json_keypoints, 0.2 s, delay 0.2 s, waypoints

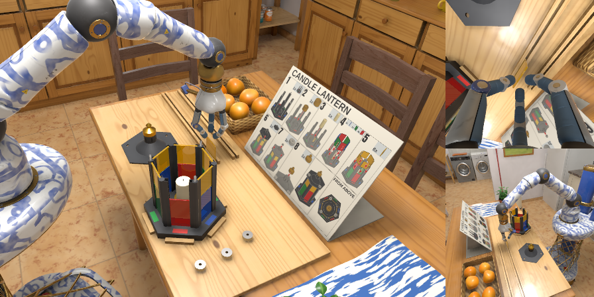R 570 -213 104, 0 1 -100, 91 -41 -1, 20, tips 0 -17 146, 16 9 147, -15 9 147. Base. Camera -147 -806 763, 63 48 -61, 62 -78 3
{"arm": {"points": [570.1, -213.8, 224.3, 551.5, -205.0, 104.4, 587.7, -221.5, 104.2], "thumb": [0.0, -17.5, 146.4], "index": [16.3, 9.5, 146.5], "middle": [-14.9, 8.9, 146.9]}, "base": [0.0, 0.0, 0.000]}

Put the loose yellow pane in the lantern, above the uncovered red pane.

{"arm": {"points": [572.2, -218.3, 188.5, 560.4, -211.9, 68.6, 584.0, -222.9, 68.5], "thumb": [0.0, -10.5, 146.4], "index": [10.4, 5.5, 146.5], "middle": [-7.5, 4.4, 146.9]}, "base": [0.2, 0.4, 0.000]}
